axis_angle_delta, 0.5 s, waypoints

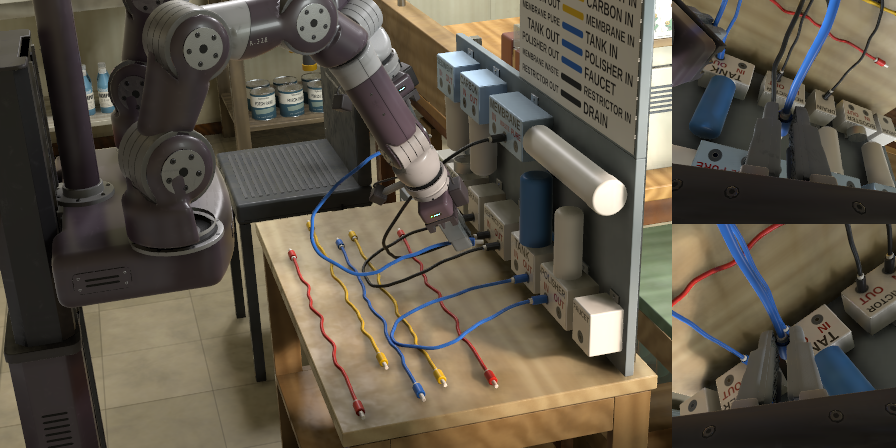R 520 -27 153, 46 20 -87, 25 90 34, 12. L 471 75 302, 39 10 -91, -25 97 0, 12. Base. Camera 7 -1563 903, 18 90 -40, 97 -22 -6

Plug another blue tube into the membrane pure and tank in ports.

right position: 5.5 4.6 -6.1; rotation: 0.26 -0.07 0.96 15.9; gripper: 0.1
left position: 8.2 -4.8 -0.6; rotation: -0.04 -0.03 -1.00 14.5; gripper: 0.0
base: 0.0 0.0 0.0
